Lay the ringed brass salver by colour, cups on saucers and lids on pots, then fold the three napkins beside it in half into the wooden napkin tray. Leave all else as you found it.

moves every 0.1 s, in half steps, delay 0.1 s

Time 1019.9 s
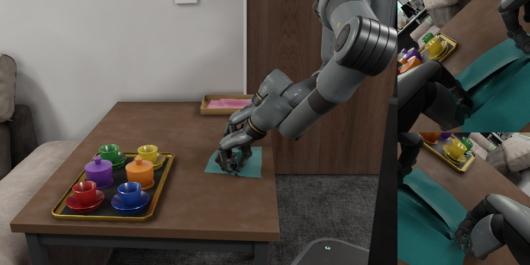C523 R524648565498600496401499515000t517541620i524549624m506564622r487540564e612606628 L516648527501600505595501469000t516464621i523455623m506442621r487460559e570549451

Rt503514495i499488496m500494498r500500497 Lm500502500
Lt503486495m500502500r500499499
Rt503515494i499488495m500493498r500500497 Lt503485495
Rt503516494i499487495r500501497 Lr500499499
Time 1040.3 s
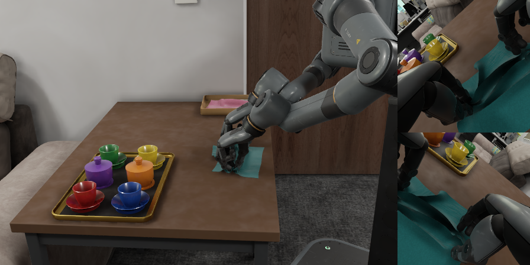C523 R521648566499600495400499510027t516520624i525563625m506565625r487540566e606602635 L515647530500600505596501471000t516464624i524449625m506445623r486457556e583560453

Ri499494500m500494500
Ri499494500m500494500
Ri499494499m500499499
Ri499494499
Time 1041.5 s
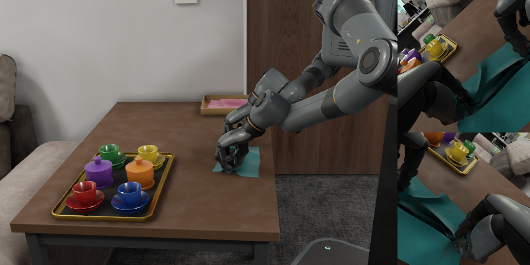C523 R521648566499600495400499510000t516534622i524548624m506554621r487540564e606602634 L515647530500600505596501471000t516464624i524449625m506445623r486457556e583560453

Rt503518494i499488496m500495499r500500497
Ri499488495r500500497
Rt503519493i499487494m500494498r500500497
R499506502t503521493m500494498
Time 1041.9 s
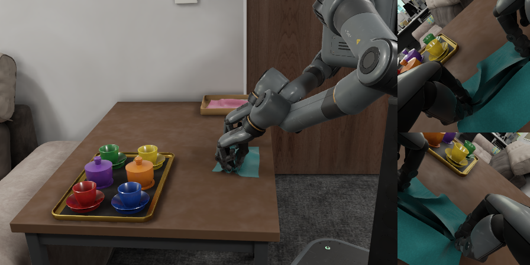C523 R521648566499600495400499510000t516534622i523547624m506552622r487540561e606602634 L515647530500600505596501471000t516464624i524449625m506445623r486457556e583560453

Ri499489495m500494498r500501497
R499502502498498499500 L501502498
R502496501t503522492m500493497 L501496498503498499500
R502484501495500502500r500501499 L500486500507498498500
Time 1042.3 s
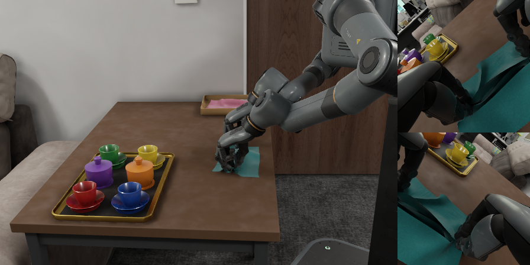C523 R521647566499600494400500509000t515538622i523543622m506549622r487541557e606602635 L515647530501600506596501471000t516463624i524449625m506446623r486457556e584559453

R499472502490502503500 L500474504511498498500
R500466504489502502500t505518493r500502499 L500466511511500498500
R501466509490502503500 L498466512509502499500
R500470511492504503500 L495470513509502499500
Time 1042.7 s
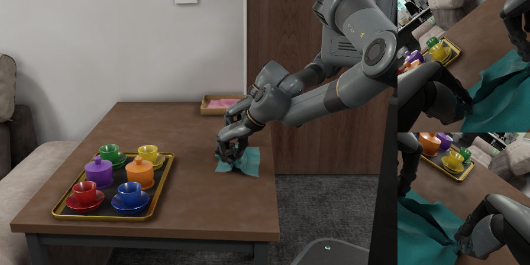C523 R521641566497599487401499510000t514539622i523543622m506548621r486543556e608602637 L515641531502599513596502472000t516463624i524449625m506446622r486457556e585556452

R500482506i499493497 L497482507
R501494503i500496497
Ri500496497
Rt505517494i500496497m500496498
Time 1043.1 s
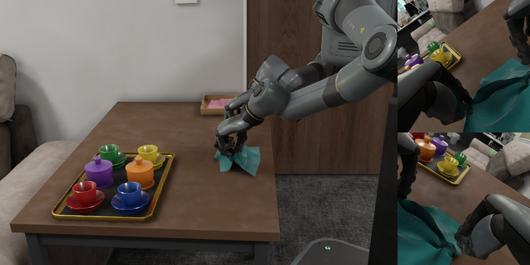C523 R521638567496599485401498512000t514539622i523545623m506548621r486543556e609602638 L515638532502599516596502471000t516463624i524449625m506446622r486457556e585553452

R498500499t504513495i500498498m500498499 L500500500
R493504497500502496500t503507497i500501499m500502500r500499503
R487508495499502491500t502498500i501508501m500507502r500499506
R481512493498502489500t501494502i501510502m500508503r500498507 L500500500
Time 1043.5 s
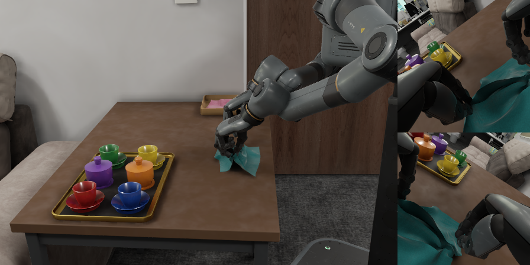C523 R521639567498599485401500512000t515541621i524549623m506550622r486543558e608602637 L515638532502599516596503471000t516463624i524449625m506446622r486457556e585553452

R481516493499504487500m500507503r500499506
R485522494497502490500r500499505
R491524496498502495500t500499500i500501500m500501500r500499504
R496522499t501500500
